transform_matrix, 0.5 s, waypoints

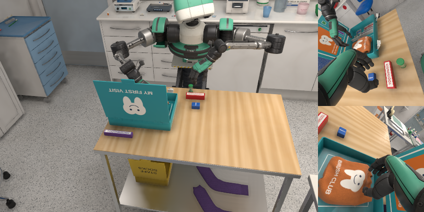R 612 -156 910, 0 1 -100, 29 96 1, 47, tips 15 16 124, 21 78 126, 4 78 126, -13 78 122, -28 81 110. L 412 74 938, -1 1 -100, -37 93 1, 37, tips 14 -21 124, 21 -73 125, 4 -73 125, -13 -74 122, -28 -76 109. Base. Camera 1669 159 1739, -76 -20 -62, -20 98 -6
right matrix: -0.956 0.294 -0.001 0.612 0.294 0.956 0.010 -0.156 0.004 0.009 -1.000 0.910; gripper: 0.047; thumb: 0.015 0.016 0.124; index: 0.021 0.078 0.126; middle: 0.004 0.078 0.126; ring: -0.013 0.078 0.122; little: -0.028 0.081 0.110
left matrix: -0.927 -0.374 -0.009 0.412 -0.374 0.927 0.005 0.074 0.006 0.008 -1.000 0.938; gripper: 0.037; thumb: 0.014 -0.021 0.124; index: 0.021 -0.073 0.125; middle: 0.004 -0.073 0.125; ring: -0.013 -0.074 0.122; little: -0.028 -0.076 0.109
base: 0.000 0.000 0.000

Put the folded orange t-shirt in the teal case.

right matrix: -0.985 0.170 0.004 0.630 0.170 0.985 0.014 -0.143 -0.002 0.014 -1.000 0.856; gripper: 0.064; thumb: 0.015 0.007 0.125; index: 0.021 0.086 0.126; middle: 0.004 0.086 0.126; ring: -0.013 0.087 0.122; little: -0.028 0.089 0.110
left matrix: -0.928 -0.372 -0.008 0.412 -0.372 0.928 0.004 0.074 0.006 0.007 -1.000 0.938; thumb: 0.015 -0.021 0.124; little: -0.027 -0.076 0.109
